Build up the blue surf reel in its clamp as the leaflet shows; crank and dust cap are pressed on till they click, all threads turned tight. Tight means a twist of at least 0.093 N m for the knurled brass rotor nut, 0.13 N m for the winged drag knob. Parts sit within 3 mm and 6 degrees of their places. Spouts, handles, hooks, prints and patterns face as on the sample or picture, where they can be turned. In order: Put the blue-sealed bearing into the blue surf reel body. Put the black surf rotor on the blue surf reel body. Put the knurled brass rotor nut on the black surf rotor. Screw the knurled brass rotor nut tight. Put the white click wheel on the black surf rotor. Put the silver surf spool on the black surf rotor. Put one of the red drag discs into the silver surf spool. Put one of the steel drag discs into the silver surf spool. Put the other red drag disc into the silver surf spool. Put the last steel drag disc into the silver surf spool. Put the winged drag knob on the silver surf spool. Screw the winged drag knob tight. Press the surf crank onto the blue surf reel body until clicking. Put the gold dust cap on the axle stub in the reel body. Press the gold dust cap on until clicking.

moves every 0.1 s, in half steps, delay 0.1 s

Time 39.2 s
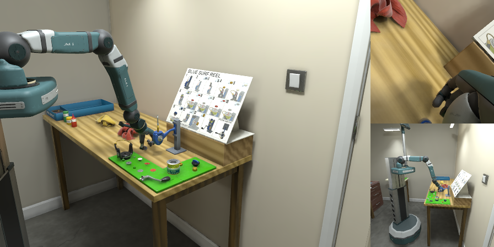C517 R454647597500600500559500581017t516524606i517569608m506544575e420513544

R500506500
R500510500
R500512500
R499510502
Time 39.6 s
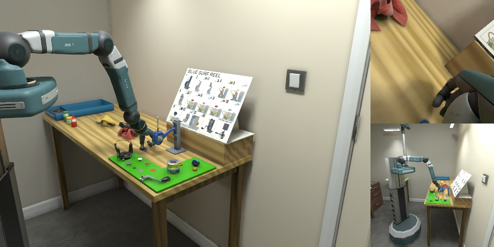C517 R454649597500600500559500581017t517524607i517569608m506544575e420514544

R503506504
R504506505
R503504504
R503506504
